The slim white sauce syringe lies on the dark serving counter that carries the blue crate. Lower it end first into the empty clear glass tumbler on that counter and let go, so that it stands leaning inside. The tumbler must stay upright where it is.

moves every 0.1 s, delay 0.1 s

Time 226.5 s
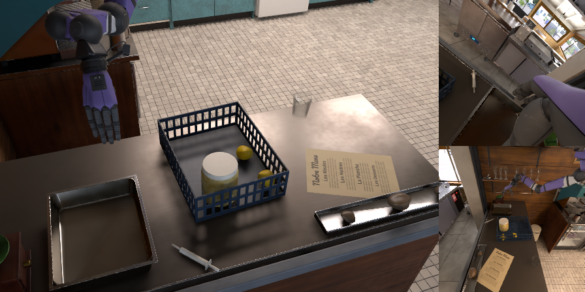C542 R435668460500600500532500405093t515490622i521603619m504605623r487605619l472601598e421641550

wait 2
Ri501500500r500493502l500498501
Ri502500500m501500500r500464501l501481507
Rm502500500r501441485l504457503
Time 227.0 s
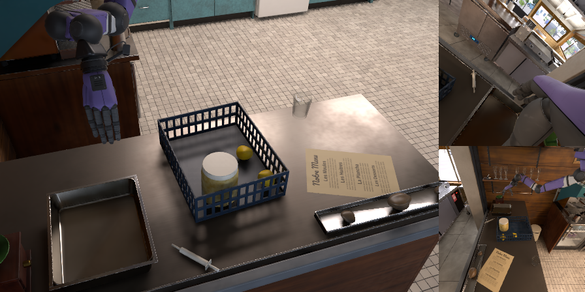C542 R435668460500600500532500405093t515490622i521603619m504605623r487604620l472601599e421641550

Ri502500500m502500500r503437465l509439482
Rr505459461l509450468
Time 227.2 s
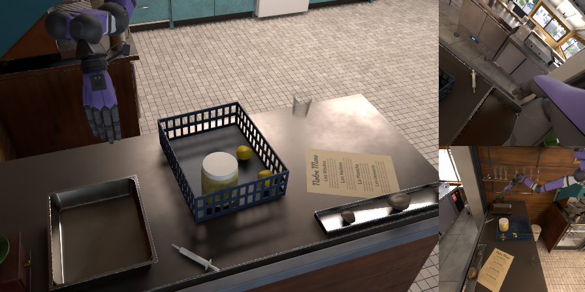C542 R435668460500600500532500405093t515490622i523603619m505605623r487573621l472583605e421641550

Rr503483470
Rr501497490l503492483
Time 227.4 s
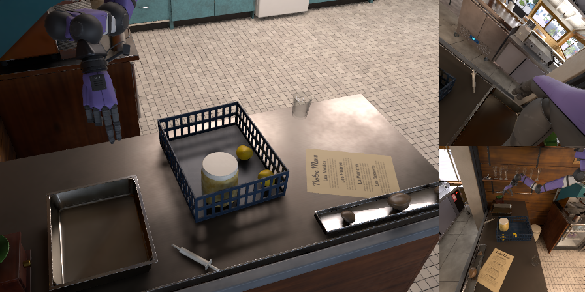C542 R435668460500600500532500405093t515490622i524603619m506605623r490536593l479541589e421641550

Rr500499497l502498494
Rr500499497 B505500500
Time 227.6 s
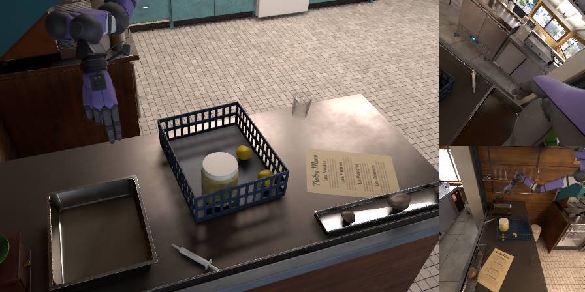C542 R435668460500600500532500405093t515490622i524603619m506605623r491532581l481533574e421641550

Rr500499496l501499498 B518500500
Rr500499498 B534500500
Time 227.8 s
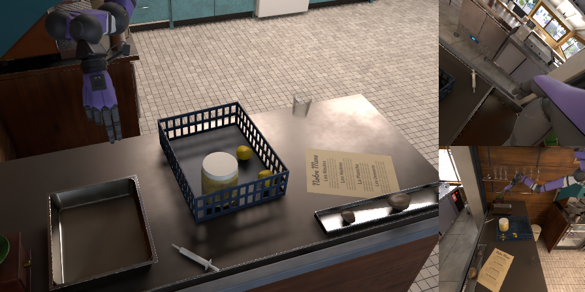C542 R435668460500600500532500405093t515490622i524603619m506605623r491532581l482533572e421641550

Rr500500498 B544500500
B542500500
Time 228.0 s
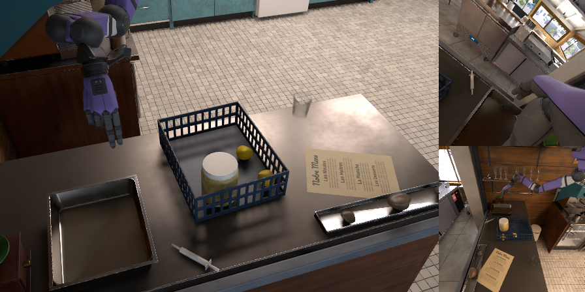C542 R437668454500600499532500405093t515490622i524603619m506605623r491531579l482532571e423641544

B530500500
hold
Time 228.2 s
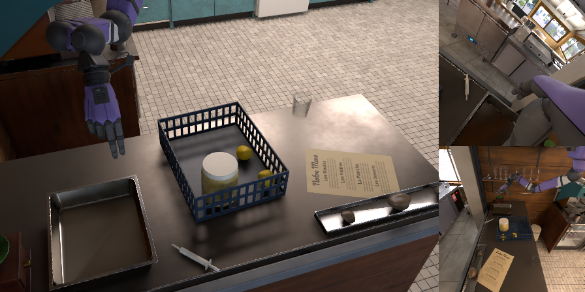C542 R440668445500600499532499405093t515490622i524603619m506605623r491531579l482532570e426641535

hold
hold
